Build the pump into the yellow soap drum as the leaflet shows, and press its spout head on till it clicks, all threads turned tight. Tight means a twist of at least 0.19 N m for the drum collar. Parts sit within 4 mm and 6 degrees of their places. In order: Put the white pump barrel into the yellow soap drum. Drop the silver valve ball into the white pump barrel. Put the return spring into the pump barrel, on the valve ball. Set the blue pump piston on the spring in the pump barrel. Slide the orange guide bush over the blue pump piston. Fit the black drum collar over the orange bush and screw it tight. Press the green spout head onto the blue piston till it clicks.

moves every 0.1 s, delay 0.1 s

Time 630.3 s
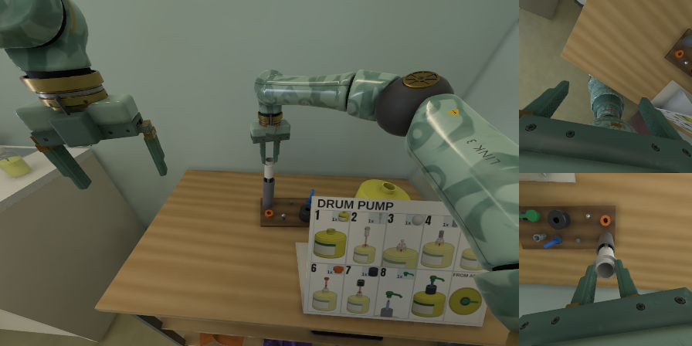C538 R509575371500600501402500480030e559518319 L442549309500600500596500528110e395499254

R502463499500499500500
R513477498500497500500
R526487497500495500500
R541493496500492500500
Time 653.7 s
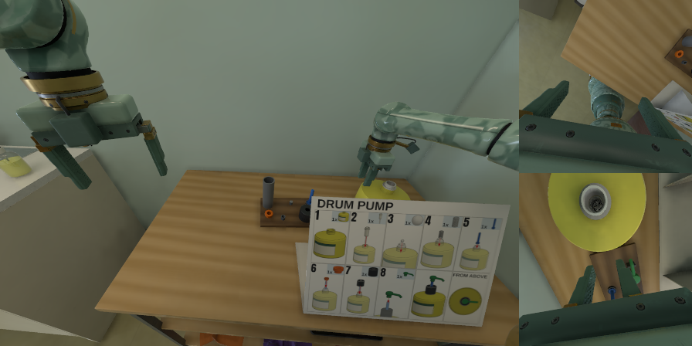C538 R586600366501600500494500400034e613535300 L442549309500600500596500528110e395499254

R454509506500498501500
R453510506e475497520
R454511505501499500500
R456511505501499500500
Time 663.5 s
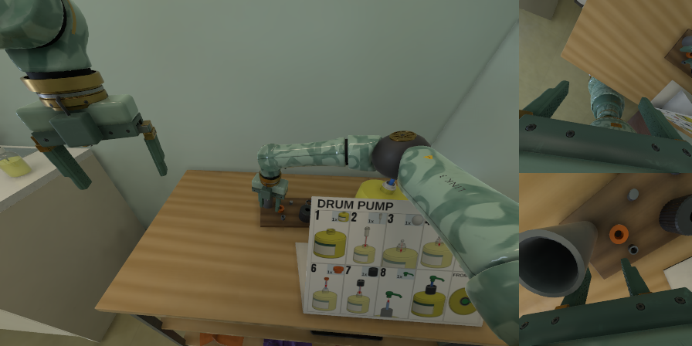C538 R510621357500600503594501466048e571546322 L442549309500600500596500528110e395499254

R509501503504486500500
R509503503504486499500
R508505503504487499500
R507505502504487499503
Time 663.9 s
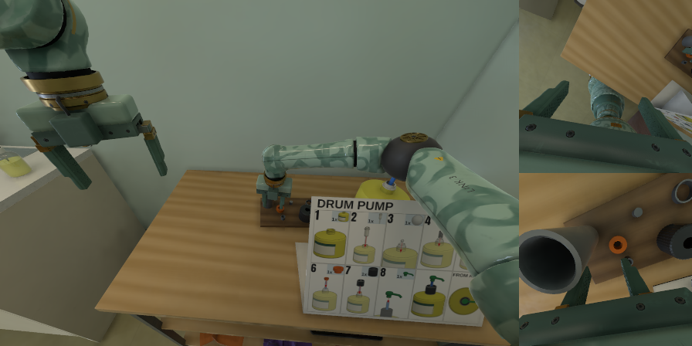C538 R514622359500600510599501486048e575547321 L442549309500600500596500528110e395499254

R506504502503489499500
R504503501502493499500
R502501500502497499500
R501500500501499500500
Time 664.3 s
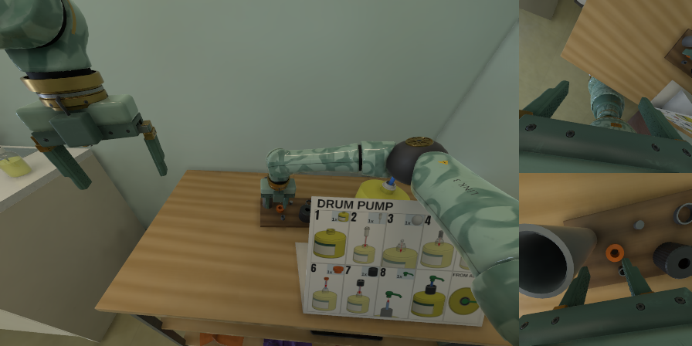C538 R516624359500599514600500500051e577549320 L442549309500600500596500528110e395499254

hold
hold
R506502502500495500500
R511504506500490500500
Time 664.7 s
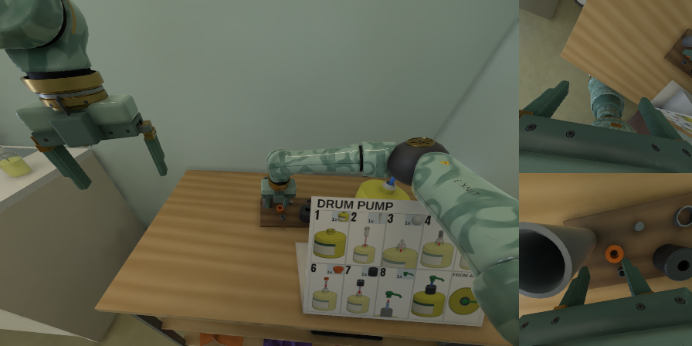C538 R516624360500599515600500502051e578549320 L442549309500600500596500528110e395499254

R511510507499487500500
R508514506499486500500e504507498
R504513504500488500500
R501510502501491500500
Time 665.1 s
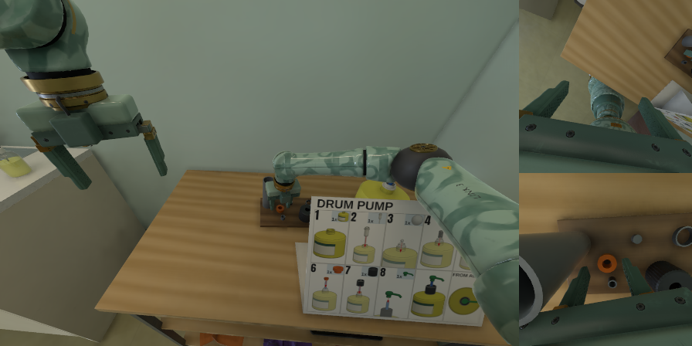C538 R521629363497599514598500521051e580552319 L442549309500600500596500528110e395499254

R500505500
hold
hold
R500500499500500500473
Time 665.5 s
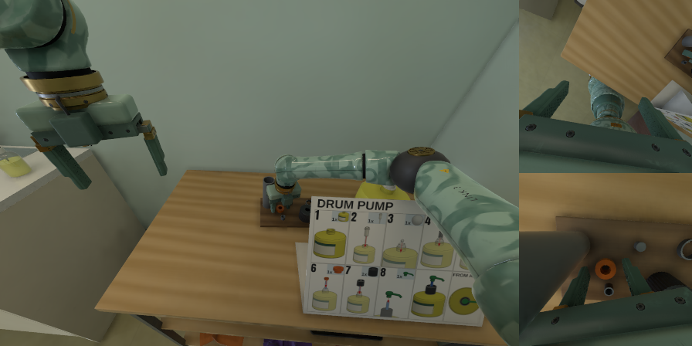C538 R521631363496599514596500526051e580553319 L442549309500600500596500528110e395499254

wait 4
R500499500500500500491
hold
hold
R500486499
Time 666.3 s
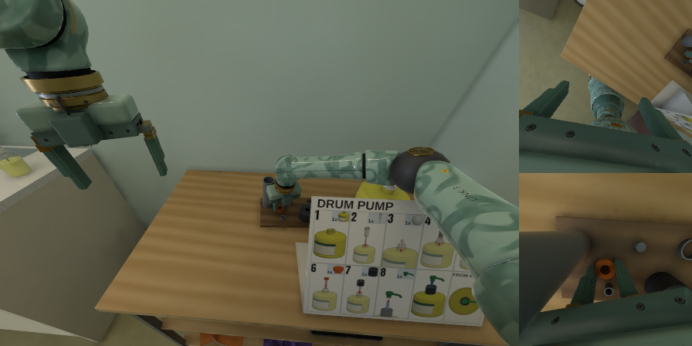C538 R521631363496599514596500526030e580553319 L442549309500600500596500528110e395499254

R502473499
R510467500
R520467500
R531467500
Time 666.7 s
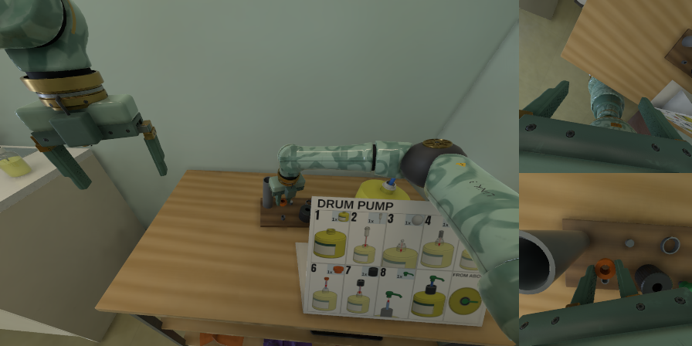C538 R525618363496599514596500526030e586547317 L442549309500600500596500528110e395499254

R540467500
R545469500
R547471500
R547472500e530487480
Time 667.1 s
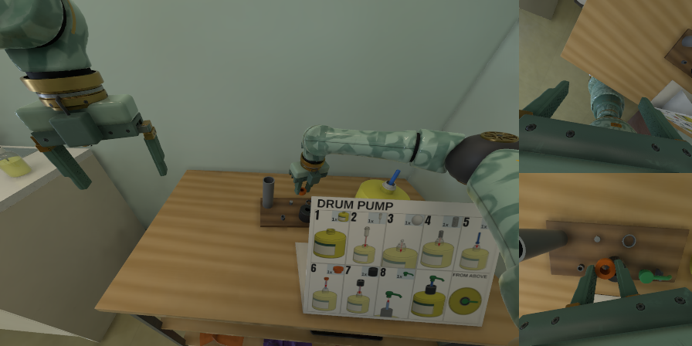C538 R543605363496599515596500526030e601541310 L442549309500600500596500528110e395499254

R548472500
R549473499499500500500
R548474499
R548474500
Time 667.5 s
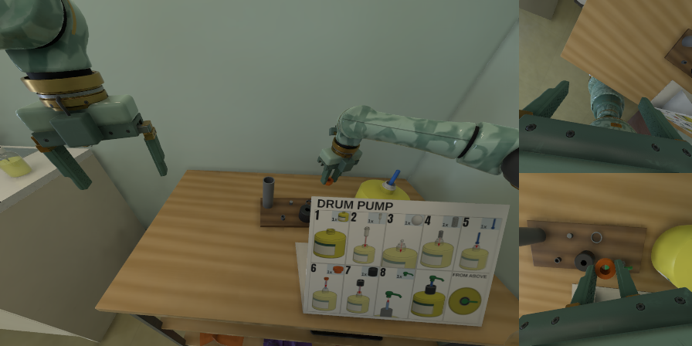C538 R564593363496599514596501527030e613538300 L442549309500600500596500528110e395499254

R549475501
R549476500
R549476500
R549476500
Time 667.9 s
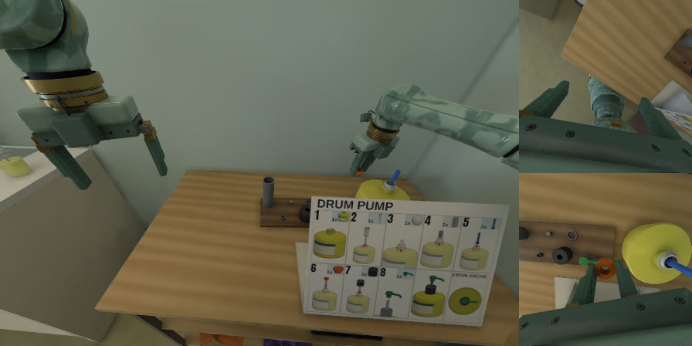C538 R586582363496599514596500527030e621537291 L442549309500600500596500528110e395499254

R548477500
R548478500
R544481501
R535487500
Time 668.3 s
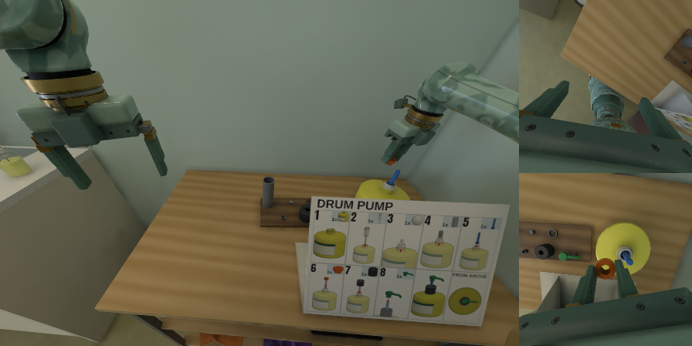C538 R607573362496599514596501527030e624537287 L442549309500600500596500528110e395499254

R525493500
R512497500
hold
R500499500
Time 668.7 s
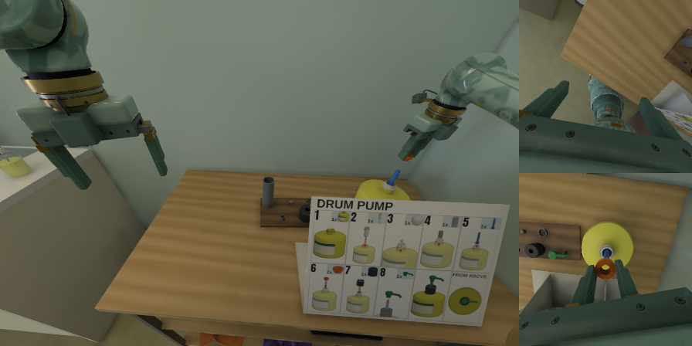C538 R613571362496599514596500526030e624537286 L442549309500600500596500528110e395499254

hold
R500501499
R500511500
R500522501
R500524501
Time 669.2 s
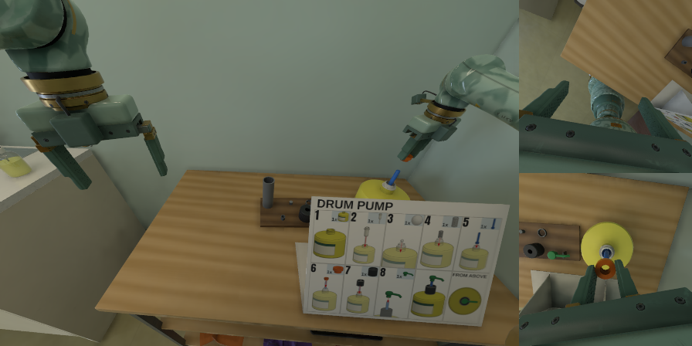C538 R613575363496599514596500526030e625538286 L442549309500600500596500528110e395499254

R500519500
R500516499
R500516499
R500521498499500500500
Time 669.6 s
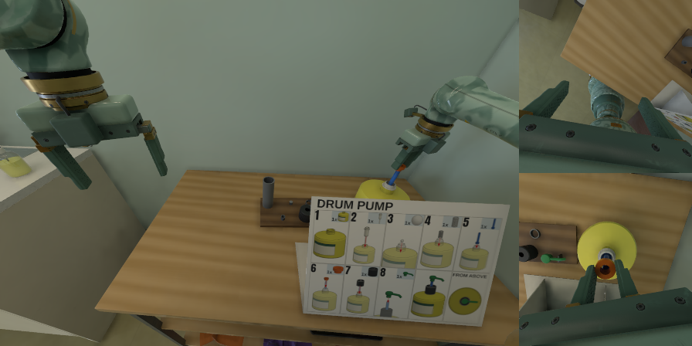C538 R613582363496599515596499526030e625540285 L442549309500600500596500528110e395499254

R501528499
R502530498
R502533498
R500518499
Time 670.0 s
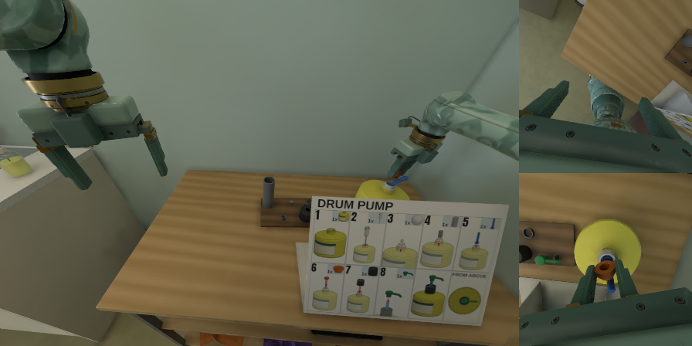C538 R614593363497599514596499526029e626542284 L442549309500600500596500528110e395499254

R499511498
R500508497
hold
R502506497
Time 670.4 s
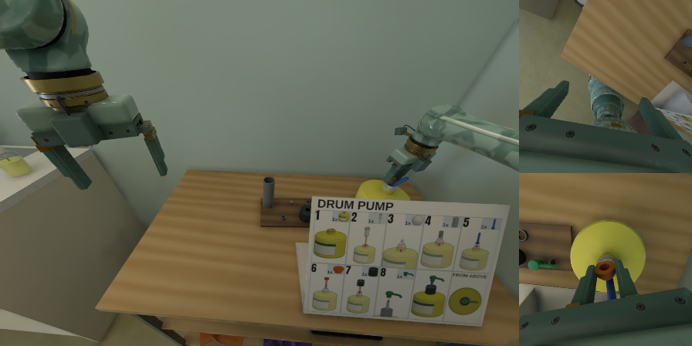C538 R613596363497599516596499527029e626542284 L442549309500600500596500528110e396499254

hold
R502504497
R502493497
R502480497
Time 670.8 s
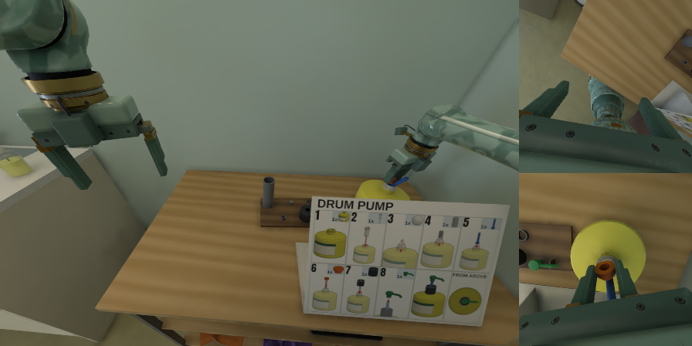C538 R613596363496599515596499527029e626542284 L442549309500600500596500528110e395499254

R501469498
R499465499
R499466500
R500467500
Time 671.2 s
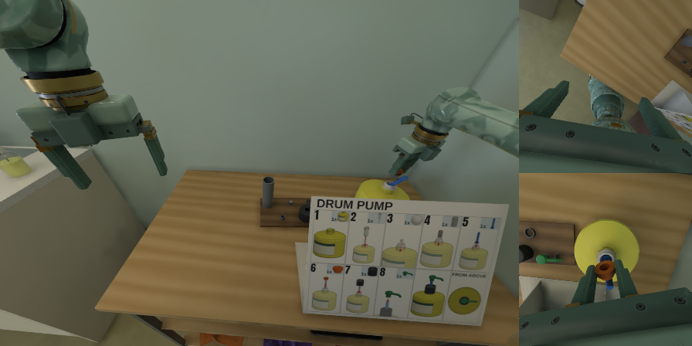C538 R613583363496599514596500526029e625540285 L442549309500600500596500528110e395499254

R500470500
R500474500
R500484500
hold
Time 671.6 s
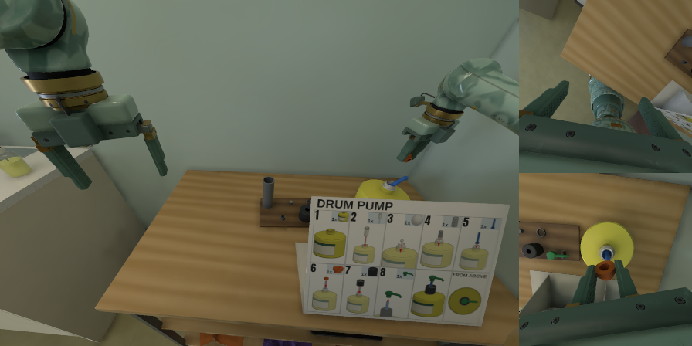C538 R613571363496599514596500527029e624537287 L442549309500600500596500528110e395499254

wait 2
R500500499
hold
R500500499
hold
R499500499
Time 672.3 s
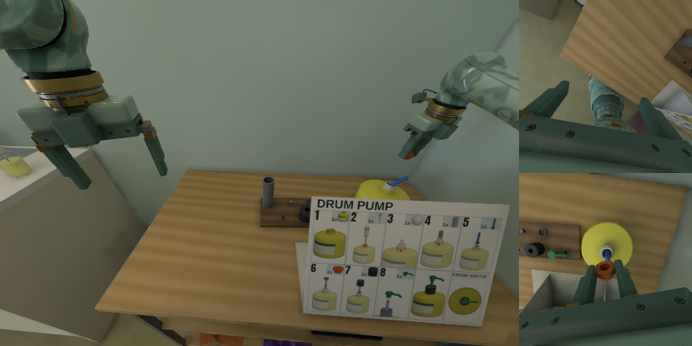C538 R613571362496599514596500526029e624538287 L442549309500600500596500528110e395499254

hold
R500500499
R501500497
R504503486
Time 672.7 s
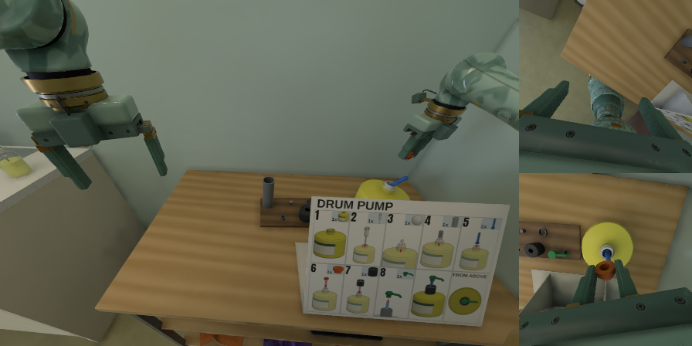C538 R613571362496599514596500526029e624538286 L442549309500600500596500528110e395499254

R507507475
R509514470
R508520471
R506526477
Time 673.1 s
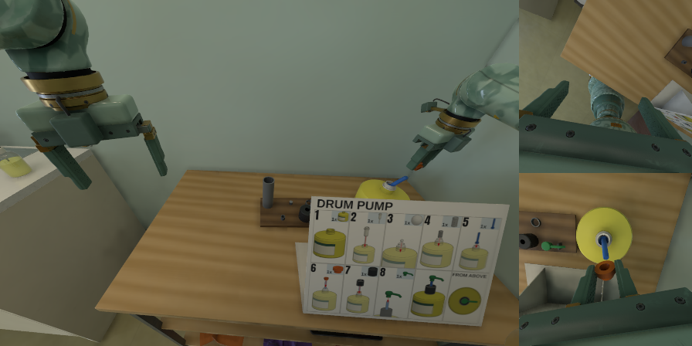C538 R617577351497599514596499526029e630541274 L442549309500600500596500528110e395499254

R504530484
R502529492
R501524498
R498518505
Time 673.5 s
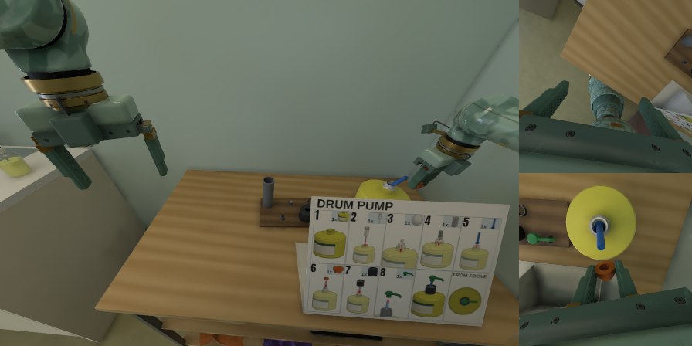C538 R618590347497599514596500526029e633543269 L442549309500600500596500528110e395499254

R497512511
R496506513
R496502511
R497500510
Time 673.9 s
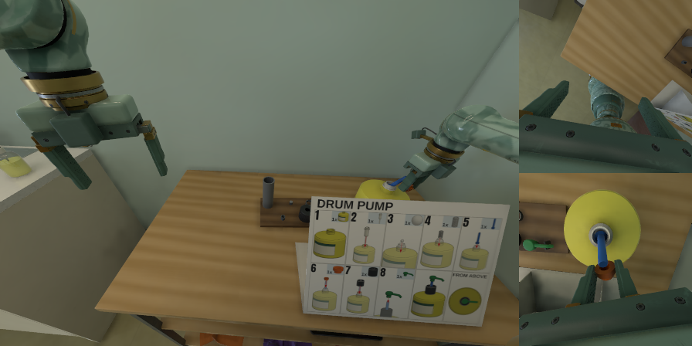C538 R616593352497599514596500526029e631543273 L442549309500600500596500528110e395499254

R498499509
R498499509
R497499509
R497499509
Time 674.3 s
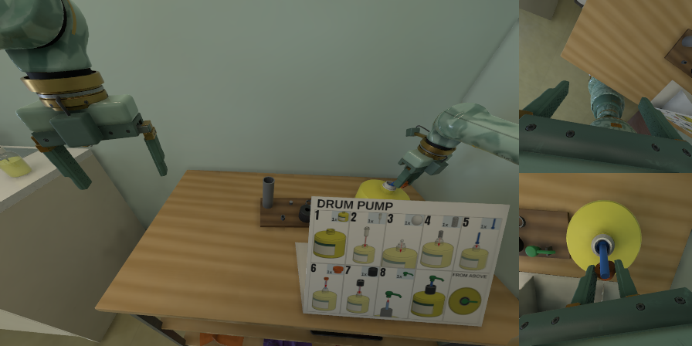C538 R615593356497599514596500526029e629542278 L442549309500600500596500528110e395499254

R498499508
R499499505
hold
hold
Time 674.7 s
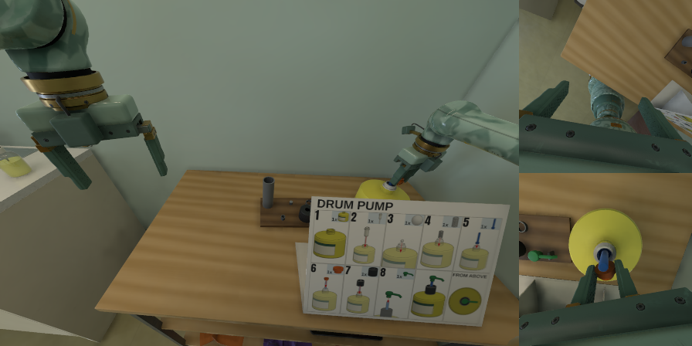C538 R615593358497599514596500526029e628542280 L442549309500600500596500528110e395499254

hold
hold
Re500494500 Le500500499
hold
hold
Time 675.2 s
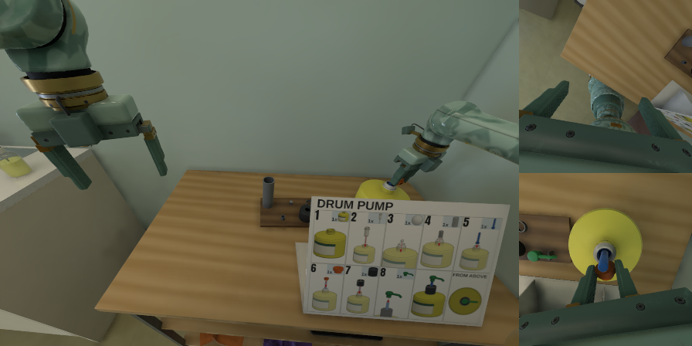C538 R615593358497599514596500527029e628541280 L442549309500600500596500528110e395499254

Re500494500 Le500500500
R501499500
Re500493500 Le500500500
hold
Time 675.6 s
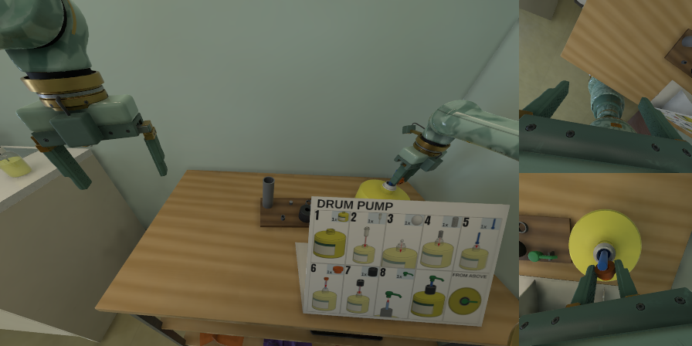C538 R615593358496599514596500527029e628539280 L442549309500600500596500528110e395499254

Re500493499 Le500500500
R501500498
hold
hold
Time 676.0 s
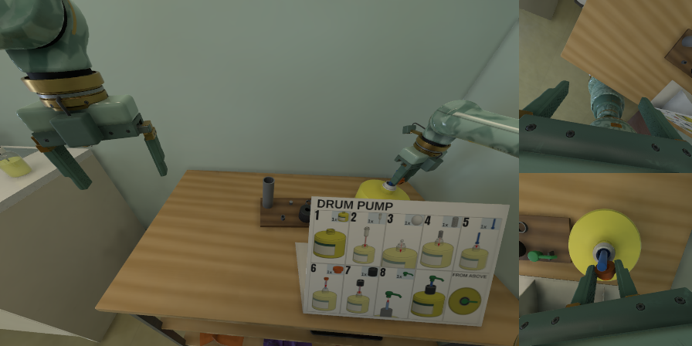C538 R615593358496599514596500527029e628537279 L442549309500600500596500528110e395499254

hold
R501486497
R500473494501501500500
R493468494502503499500
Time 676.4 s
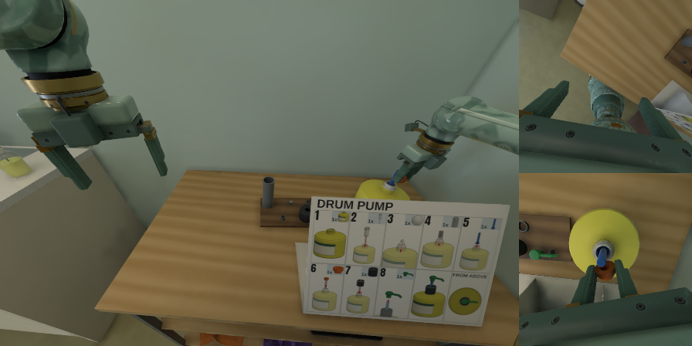C538 R615588357496599515597500526029e629538278 L442549309500600500596500528110e395499254

R483468497504505497500
R468475498505507496500e499497504
R456483497506508497500e497495507
R449492496506508497500e495493511
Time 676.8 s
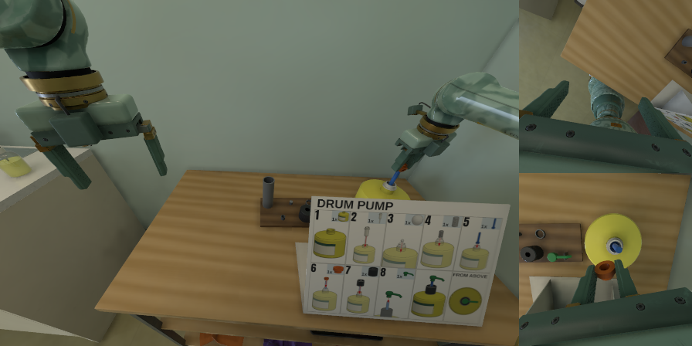C538 R605577356502598520598494518029e629536278 L442548309500600500596500528110e395498254

R447498496507508497500e492489513
R447505495507508498500e489487516
R448507496507508498500e486484519
R448509496507508498500e481480523
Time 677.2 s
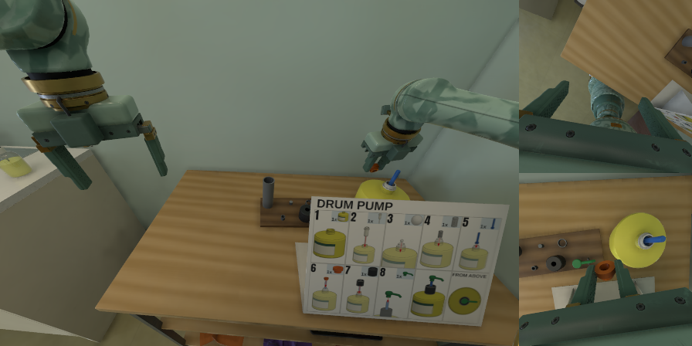C538 R579578354511595530599488503029e623530286 L442549309500600500596500528110e395499254

R448511496508508499500e476483527
R449513495508508499500e472488530
R449514496508508499500
R449515496508507499500
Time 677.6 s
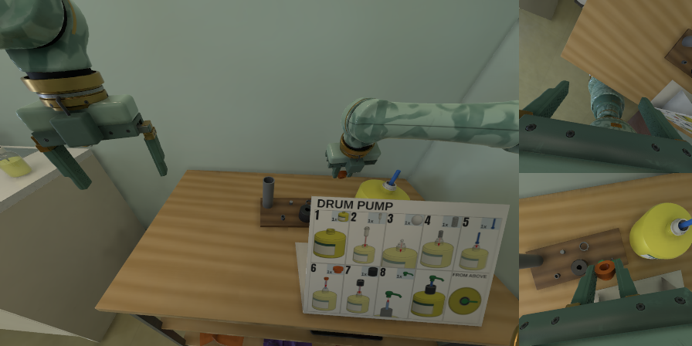C538 R556583353517590539598486489029e610523299 L442549309500600500596500528110e395499254

R449516496508507499500
R451517496508507499500
R451517496509507500500
R451518496509507500500
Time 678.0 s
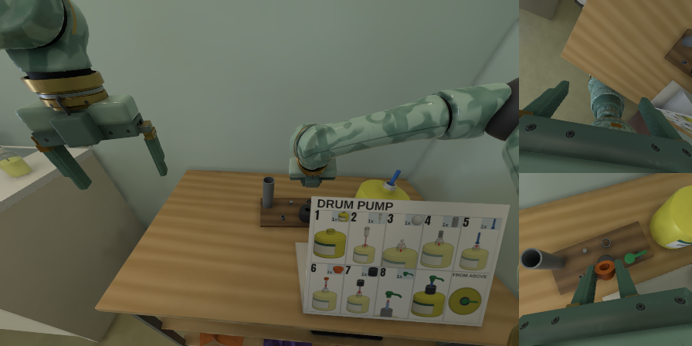C538 R534591351524585547596486477029e587519313 L442549309500600500596500528110e395499254

R452520496509507500500
R452521496509507500500
R453522496509507500500
R453523496509506500500
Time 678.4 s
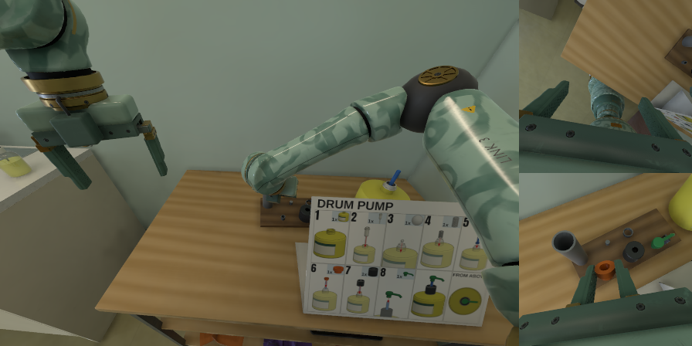C538 R513601350531578555593488464029e558521319 L442549309500600500596500528110e395499254

R454525496509506501500
R456527496509506501500
R458529497510505501500
R461532497510505501500e454542489
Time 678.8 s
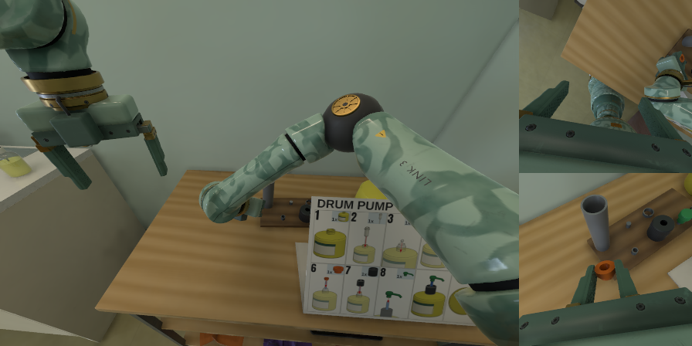C538 R494613348536570561589494454029e532532317 L442549309500600500596500528110e395499254

R466534497509505501500e465551488
R477532498507504501500e479551490
R488526500506502501500e493542493
R496515501e498526496
